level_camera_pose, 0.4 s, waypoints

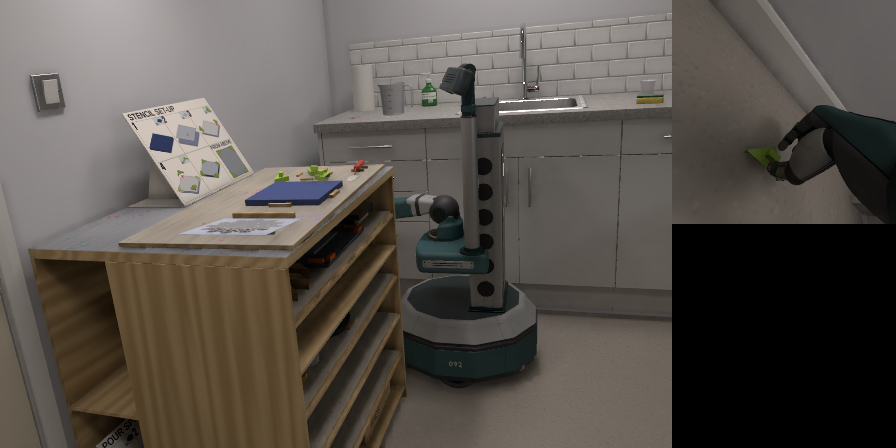R -140 1189 2475, 6 99 10, -93 2 37, 10, tips 15 29 124, 15 65 125, 6 43 73. Base. Camera 1227, -3 28 96, 100 9 0
R465797869506599510407502537010t500500500i500500500m500500500 B500500500

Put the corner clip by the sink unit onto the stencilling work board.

R465799868506599511406502535001t500507501i500494501m500500501
